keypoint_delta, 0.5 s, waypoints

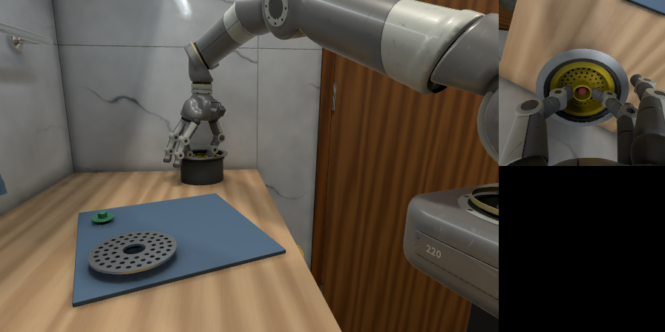R -140 185 927, -4 100 4, -78 0 -62, 30, tips 0 -27 176, 30 94 176, 0 26 178, -30 95 176. Base. Camera 262, 0 23 97, 100 0 0

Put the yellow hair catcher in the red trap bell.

R500501499504499505495499499t500496500i500501500m500504500r500500500 B500500500
